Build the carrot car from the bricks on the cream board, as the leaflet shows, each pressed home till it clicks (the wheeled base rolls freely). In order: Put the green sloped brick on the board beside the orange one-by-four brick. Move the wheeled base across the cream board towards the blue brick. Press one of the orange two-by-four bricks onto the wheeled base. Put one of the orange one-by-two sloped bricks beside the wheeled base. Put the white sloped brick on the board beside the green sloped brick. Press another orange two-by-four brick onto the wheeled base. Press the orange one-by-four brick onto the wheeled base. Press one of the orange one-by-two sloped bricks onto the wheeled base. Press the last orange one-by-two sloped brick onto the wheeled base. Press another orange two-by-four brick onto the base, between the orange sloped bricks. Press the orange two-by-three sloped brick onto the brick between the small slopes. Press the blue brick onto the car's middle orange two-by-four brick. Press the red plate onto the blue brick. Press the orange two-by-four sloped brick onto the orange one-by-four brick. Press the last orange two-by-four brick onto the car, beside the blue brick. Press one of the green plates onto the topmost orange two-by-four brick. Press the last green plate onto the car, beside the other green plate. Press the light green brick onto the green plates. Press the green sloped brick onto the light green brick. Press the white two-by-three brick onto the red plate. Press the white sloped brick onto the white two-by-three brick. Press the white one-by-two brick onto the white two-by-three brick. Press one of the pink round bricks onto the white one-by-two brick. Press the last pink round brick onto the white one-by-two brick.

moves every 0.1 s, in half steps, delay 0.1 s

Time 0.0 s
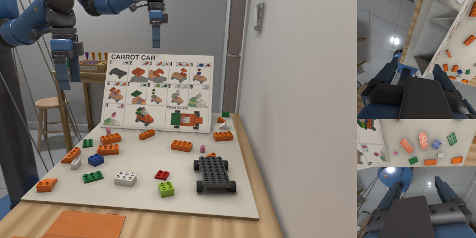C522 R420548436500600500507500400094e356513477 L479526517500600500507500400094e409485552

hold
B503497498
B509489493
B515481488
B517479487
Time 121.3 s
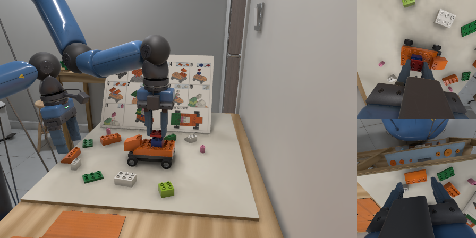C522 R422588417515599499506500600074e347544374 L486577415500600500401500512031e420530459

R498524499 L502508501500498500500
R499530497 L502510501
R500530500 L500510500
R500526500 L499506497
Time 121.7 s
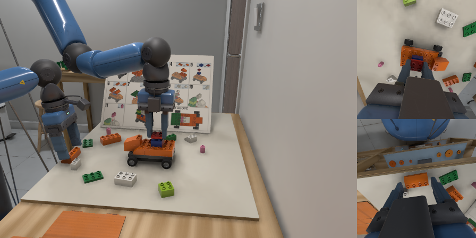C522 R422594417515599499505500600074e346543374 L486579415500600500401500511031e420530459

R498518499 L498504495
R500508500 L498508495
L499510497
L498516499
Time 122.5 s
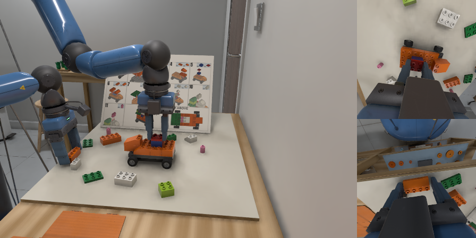C522 R421597417515599499505500600074e346543374 L486580415500600500401500511031e420530459

hold
hold
hold
L498508499
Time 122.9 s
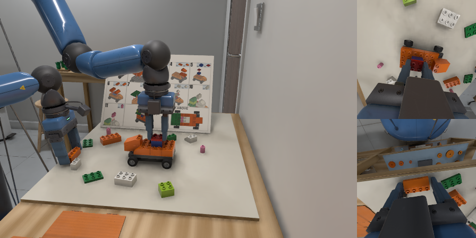C522 R421597417515599499505500600074e346543374 L486580415500600500401500511031e420530459

R502500501499500502460 L498500499500500500510
R500500500500500500460 L498500499500500500507
R500500500500500500460
hold
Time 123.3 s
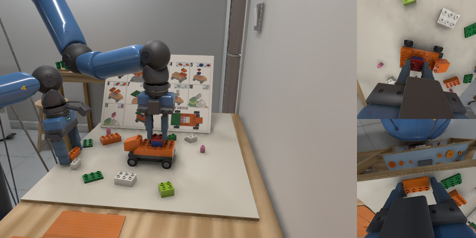C522 R422597417515599499505500600066e346544374 L486580415500600500401500511031e420531459

R500498500500500500490
R500500500500500500490
R500496500500500500490 L501496503
R501476498 L501480503
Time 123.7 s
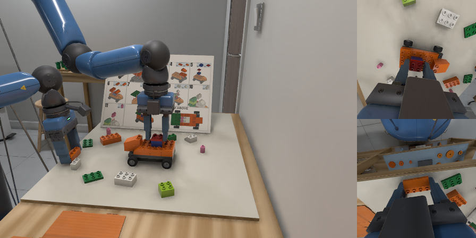C522 R422597417515599499505500600063e346543374 L486580415500600500401500511038e420531459

R503454497 L497466507500498500500
R513434491 L489468530500490500500
R528424482 L476482557500480500536
R550424472500502500500 L464494574500472500500
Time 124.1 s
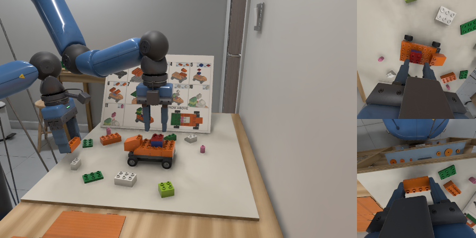C522 R424586415515599500505500600063e347544375 L484575419500600500400500506038e419532461

R570432466 L453502580499468502500
R588446465498504499500 L441510577499466502500
R599462470 L432514568502464501500
R605478482500504500500 L422520555502462501500
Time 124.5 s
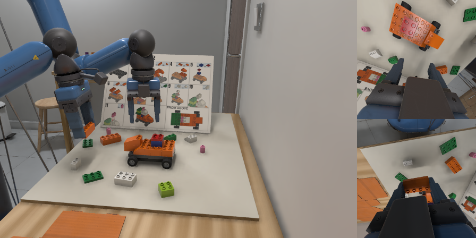C522 R440572408515599499507500600063e359544382 L473575436500600499402500481073e408539472

R607490496500504500500 L417524542502464501500
R606500513 L416528530500468500500
R602508527499502497500 L419530518500472500500
R588514533 L431532511501476503500
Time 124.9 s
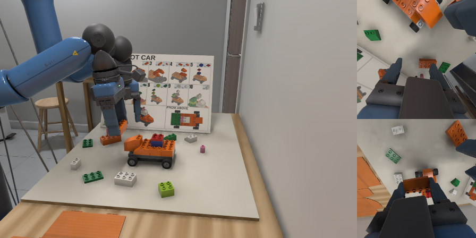C522 R463571408514599499509500600063e381541388 L455581444501600500410501456074e390544481

R569516536501502498500 L447532505499482502500
R549520529 L464532501500490500500
R530520520501502498500 L478528499500494500500
R514514513
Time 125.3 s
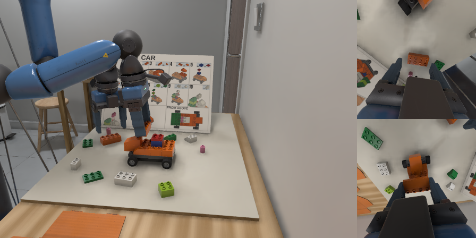C522 R477575415515599499511500599063e394536392 L445588445500600500416500446074e379544487

L496504498
R497500501500500500500 L500500500
R498500499
hold
